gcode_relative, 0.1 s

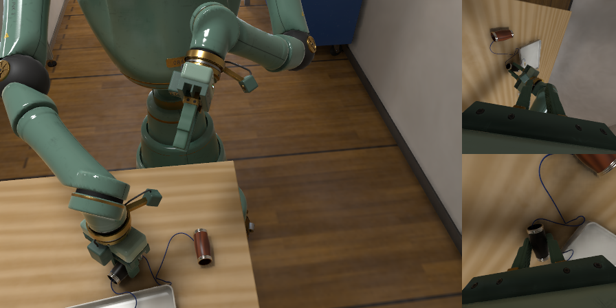R 586 -214 22, 1 0 -100, 79 62 1, 30. L 521 -71 239, 66 -48 -57, 57 -18 81, 26. Camera 991 -144 713, -65 22 -73, 31 95 1

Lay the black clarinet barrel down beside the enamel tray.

T1 G91 G1 X0.0 Y0.0 Z0.0 A0.0 B0.0 C0.0 S26.3
